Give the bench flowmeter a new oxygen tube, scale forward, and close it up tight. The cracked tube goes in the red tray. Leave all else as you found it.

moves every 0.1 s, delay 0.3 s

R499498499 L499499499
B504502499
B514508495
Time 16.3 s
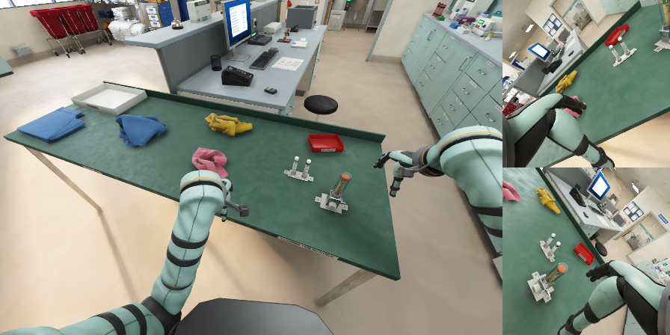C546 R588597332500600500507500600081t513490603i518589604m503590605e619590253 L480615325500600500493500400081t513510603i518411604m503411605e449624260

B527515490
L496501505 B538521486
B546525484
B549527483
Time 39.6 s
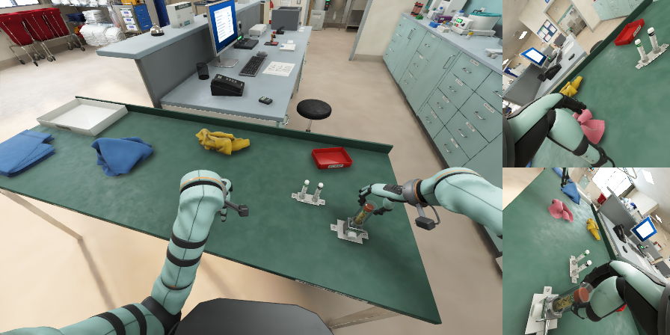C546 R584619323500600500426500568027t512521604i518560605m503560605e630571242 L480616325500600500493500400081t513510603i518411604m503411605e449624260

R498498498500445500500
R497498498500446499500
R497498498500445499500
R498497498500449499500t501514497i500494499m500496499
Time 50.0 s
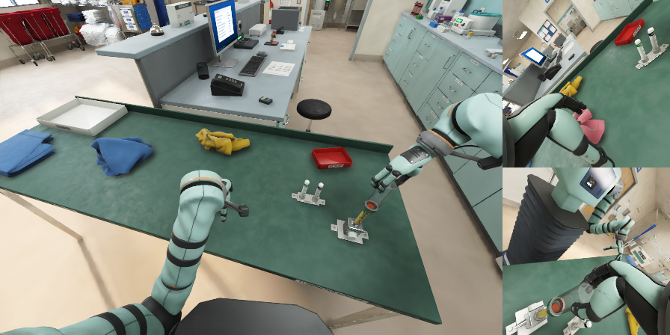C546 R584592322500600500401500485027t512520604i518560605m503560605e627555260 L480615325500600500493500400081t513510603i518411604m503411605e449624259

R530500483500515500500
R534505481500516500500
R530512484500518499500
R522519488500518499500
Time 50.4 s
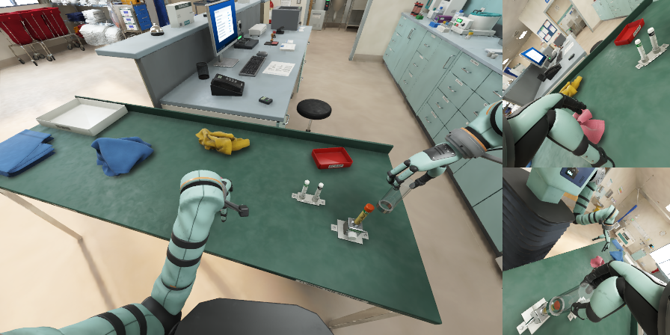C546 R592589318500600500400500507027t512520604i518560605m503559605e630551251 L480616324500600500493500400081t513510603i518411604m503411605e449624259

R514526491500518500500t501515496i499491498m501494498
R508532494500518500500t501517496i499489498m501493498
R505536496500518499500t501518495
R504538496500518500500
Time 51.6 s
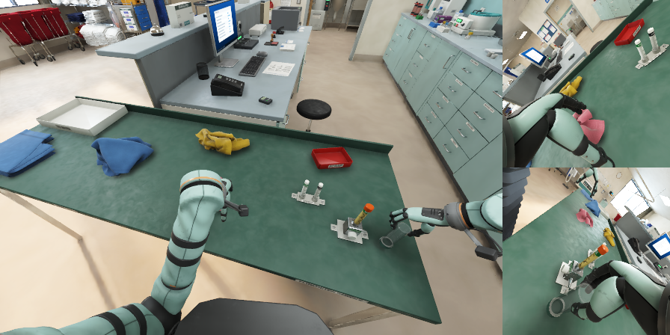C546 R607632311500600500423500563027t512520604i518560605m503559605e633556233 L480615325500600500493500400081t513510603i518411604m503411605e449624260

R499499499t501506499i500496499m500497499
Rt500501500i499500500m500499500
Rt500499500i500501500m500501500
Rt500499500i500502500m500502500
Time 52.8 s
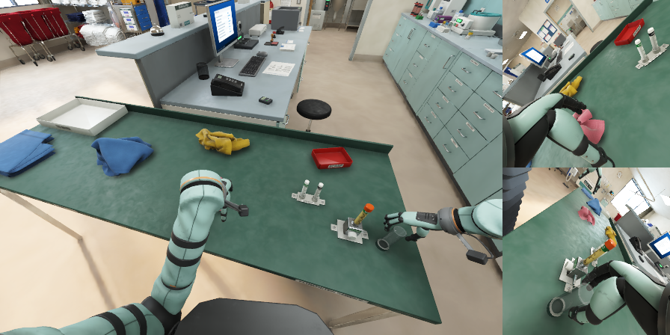C546 R607635311500600500423500563043t512512604i518567605m503567605e633558233 L480616325500600500493500400081t513510603i518411604m503411605e449624260

R497477500t500502500m500499500
R494475501500501500500t500506500i500497500m500498500
R492477503500505500500t500502500i500498500m500497500
R491483503500512500500t500502500m500499500
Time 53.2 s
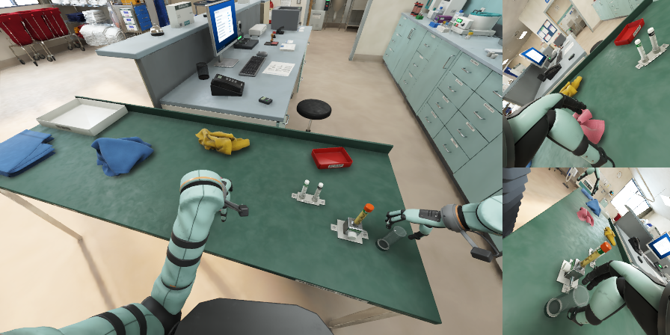C546 R607629311500600500423500563043t513512604i518568605m503567605e633554233 L480616325500600500493500400081t513510603i518411604m503411605e449624260

R491488503500516500500t500506499i500496499m500497499
R490490504500517500500t500501500i500499500m500499500
R488491505500518500500t500505500i500496500m500497500
R487491506501518500500t500497500i500500501m500499500
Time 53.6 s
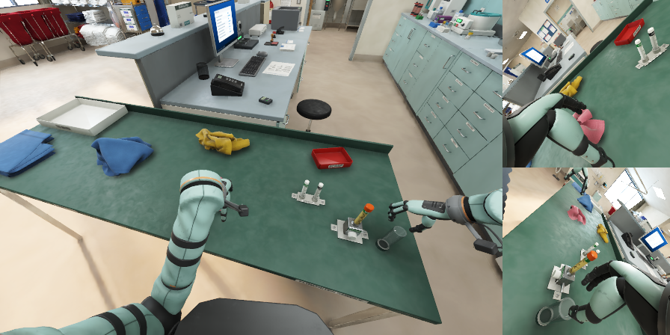C546 R604622313500600500434500575037t513516604i518565605m503565605e633547233 L480616325500600500493500400081t513510603i518411604m503411605e449624260

R486491506501517500500
R486491505500517500500i500501500m500501500
R487491505500518500500
R487491506500518500500
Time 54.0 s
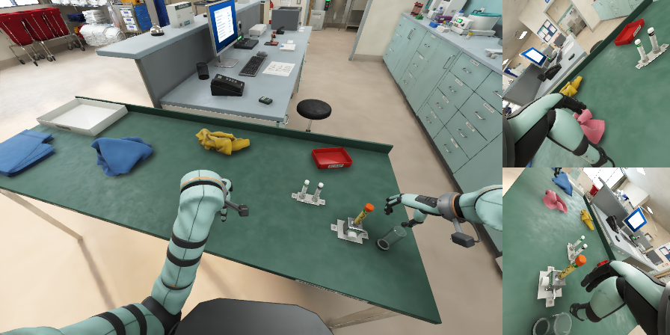C546 R599619315500600500453500588033t513518604i518563606m503563605e633543233 L480616325500600500493500400081t513510603i518411604m503411605e449624260

R487491507500518500500
R488491506500518500500
R487492505500518500500
R487492506501518500500
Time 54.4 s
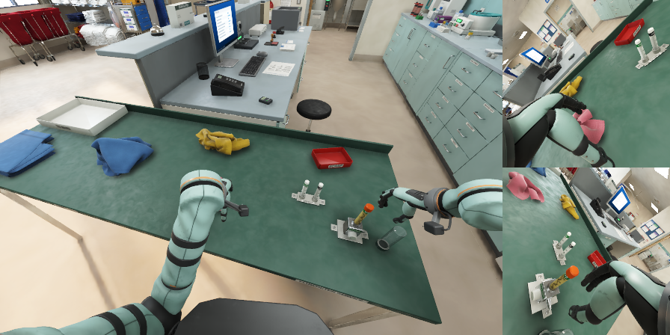C546 R593615319500600500482500598036t513515604i518564605m503564605e633546236 L480615325500600500493500400081t513510603i518411604m503411605e449624260

R488493506501518500500
R489495505500518500500
R490499504500515500500
R490506503500511500500
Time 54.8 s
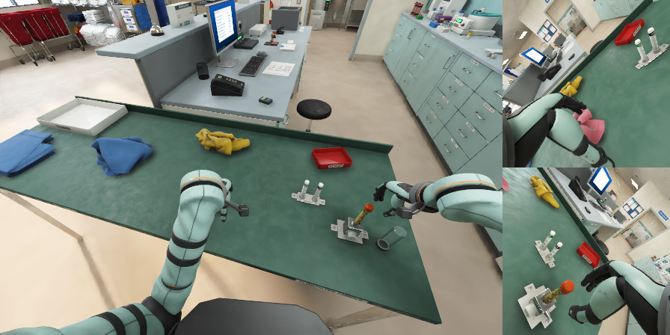C546 R588613321500600500509500600036t513515604i518564605m503564605e632553242 L480616325500600500493500400081t513510603i518411604m503411605e449624260

R492512502500507500500t500505500i500494500m500495500
R496515501
R498512499m500495500
Rt500504500i500494500m500495500
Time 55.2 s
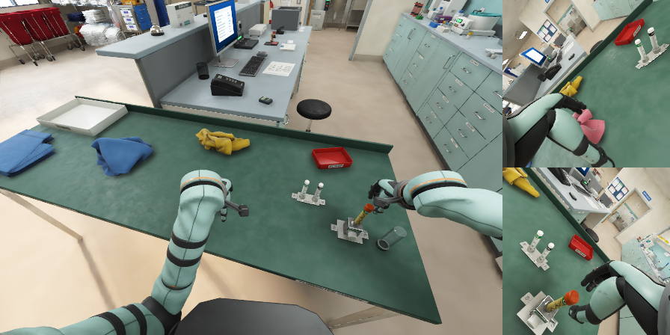C546 R585616323500600500527500596035t513516604i518563605m503563605e631561248 L480616325500600500493500400081t513510603i518411604m503411605e449624260

Ri500494500m500495500
Rt500503500i500494500m500495500
R499499499t500503500i500494500m500495500
Rt500504500m500495500
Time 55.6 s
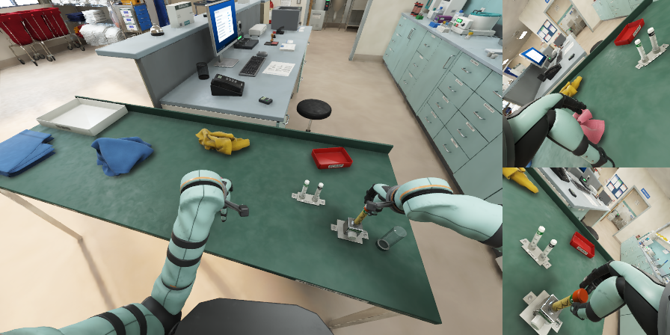C546 R584619323500600500527500596022t513521604i518555606m503556605e630564248 L480615325500600500493500400081t513510603i518411604m503411605e449624260

Rt500499500i500499499m500495500
Ri500500499m500495500
Rt500503500i500496499m500499500
Rt501509499i500493499m500500499
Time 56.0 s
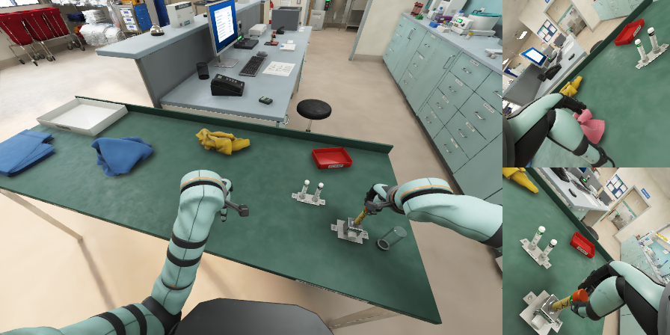C546 R584619323500600500527500596017t513521605i518552606m503551606e630564248 L480616325500600500493500400081t513510603i518411604m503411605e449624260

Rt501511498i500493499m500500499
Rm500499499
Ri499492498m501497499
Rt501509498
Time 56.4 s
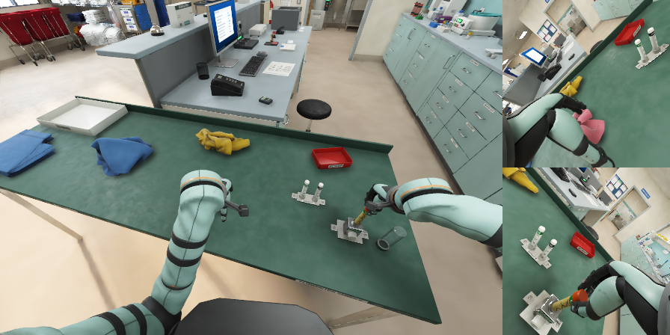C546 R584619323500600500527500596016t513522605i518551606m503550605e630564248 L480616325500600500493500400081t513510603i518411604m503411605e449624260

R498493500i499491497
R497484501t501510498m500497499
R492483506
R484489514t501511497
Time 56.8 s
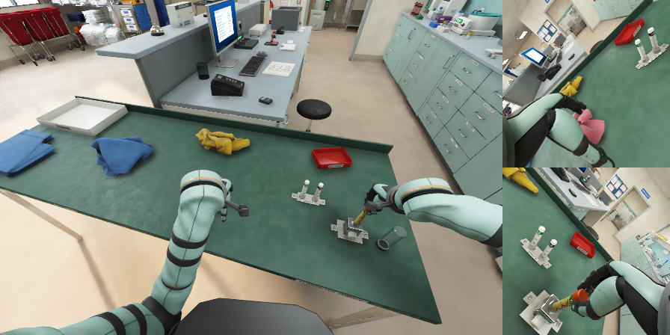C546 R584618323500600500527500596016t513522605i518550606m504550605e630563248 L480616325500600500493500400081t513510603i518411604m503411605e449624260

R476497523
R470504531t502512497
R466507534
R464508535t502513497i499491497m500497499
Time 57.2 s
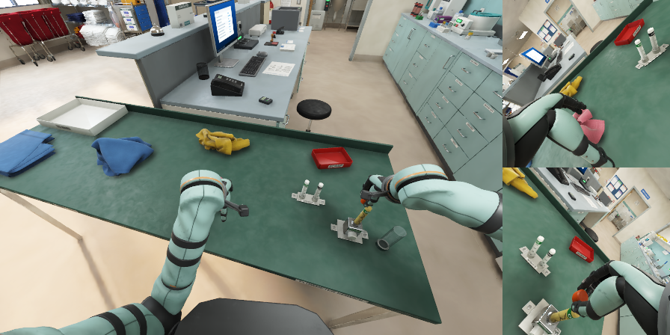C546 R578614330500600500527500596015t512522605i518550606m504550605e627567257 L480615325500600500493500400081t513510603i518411604m503411605e449624260

R463509535
R463509535
R465510533
R469514530
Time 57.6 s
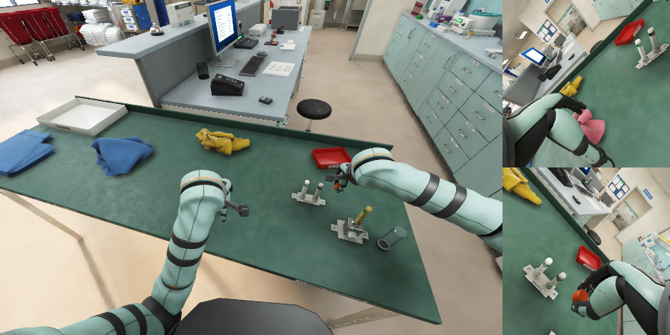C546 R563619346500600499527501596015t512522605i518550606m503550605e613577275 L480616324500600500493500400081t513510603i518411604m503411605e449624259

R477517522
R489517510
R497513502
hold
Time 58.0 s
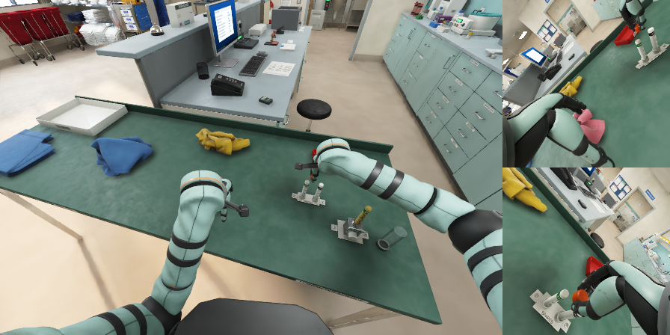C546 R551624358500600499527501596015t512522605i518550606m503550605e602581284 L480616324500600500493500400081t513510603i518411604m503411605e449624259

hold
hold
hold
R499500500
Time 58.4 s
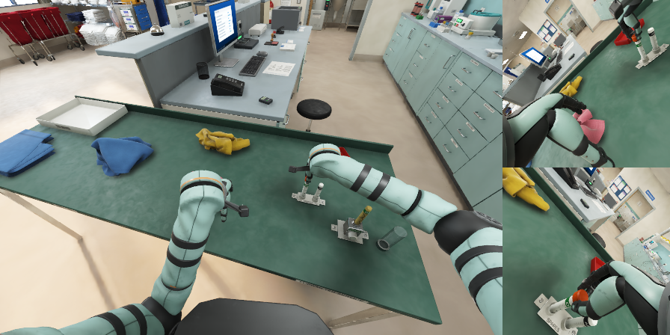C546 R549629360500600500527500596015t512522605i518550606m503550605e598584286 L480615324500600500493500400081t513510603i518411604m503411605e449624259

R500502500e500498502
R500503499
R500503499
R500503499
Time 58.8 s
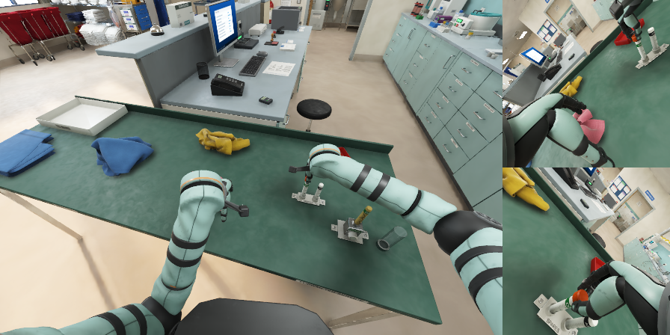C546 R549630360500600500527500596015t512522605i518550606m503550605e598584286 L480615324500600500493500400081t513510603i518411604m503411605e449624259

R499503499
R499503499
R499503499
R500502499
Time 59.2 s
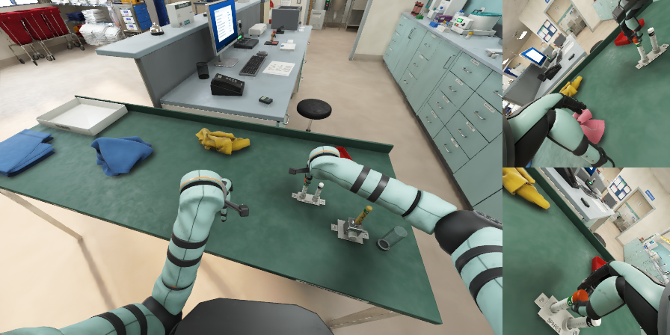C546 R549631360500600500527500596015t512522605i518550606m503550605e598584286 L480615324500600500493500400081t513510603i518411604m503411605e450624259

R500501499
Rt503512497i499490496
hold
hold
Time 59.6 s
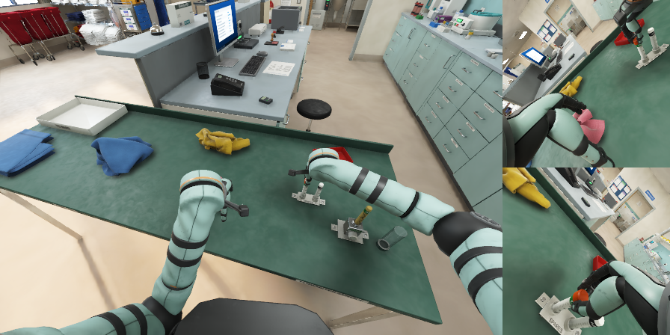C546 R549633360500600500527500596015t512522605i518550606m503550605e597585286 L480615324500600500493500400081t513510603i518411604m503411605e450624259

R500499499
hold
R499499499
hold
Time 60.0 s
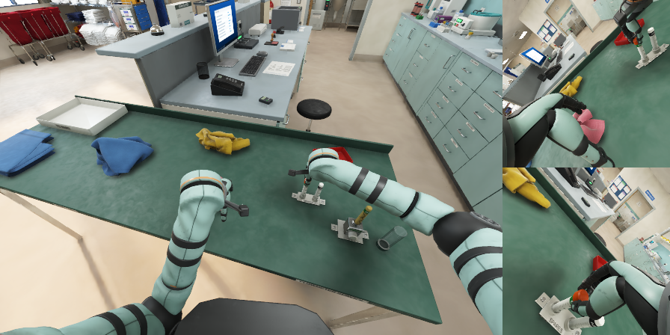C546 R549633360500600500527500596015t513522605i518550606m503549605e597585286 L480615324500600500493500400081t513510603i518411604m503411605e450624259

R500498499
hold
hold
Rt500512497m500498500
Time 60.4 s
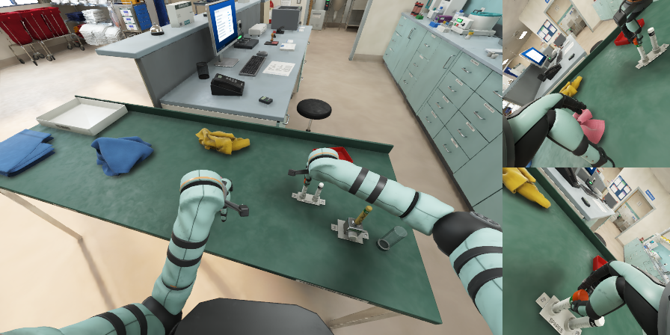C546 R549633360500600500527500596015t514522605i518550606m503549605e597585286 L480615324500600500493500400081t513510603i518411604m503411605e450624259

R499499499t500509498i500493498m500499500
R499500499t500503500i500498500
Rt501499500i500501500m500500499
Rt501498500i500501500m500501500
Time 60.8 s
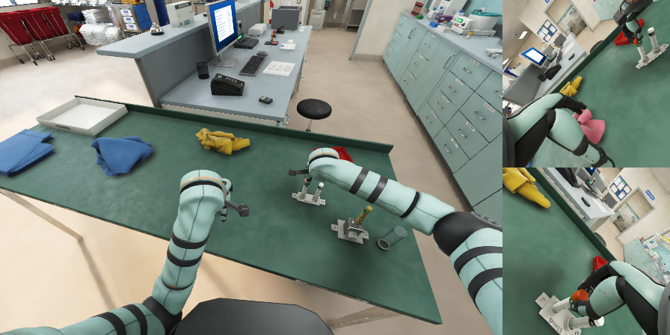C546 R549633360500600500527500596015t513522605i518550606m503550606e597585285 L480615324500600500493500400081t513510603i518411604m503411605e450624259

R500498499t501498500i500502500m500503500
R500489498t500498500i500503500m500503500
R501480497501501501500m500503500
R506477492502501505500t500494500i500510500m500510500
R512479486504501509500t499496500
